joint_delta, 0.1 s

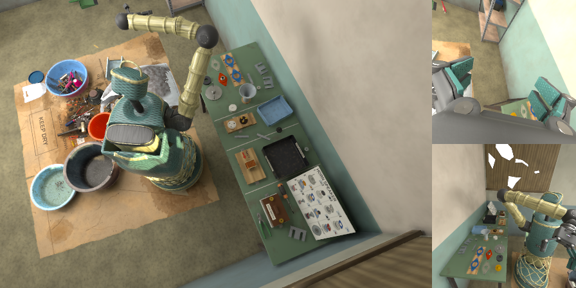R joints 145 21 78 112 89 86 77, 634 63 450, 77 -13 -62, 4 -97 26, 112. Torso joints 486. Base. Camera -532 -536 1648, 30 6 -95, 10 -99 -3

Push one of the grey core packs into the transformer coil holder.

R500500500501500500500500 B500500485
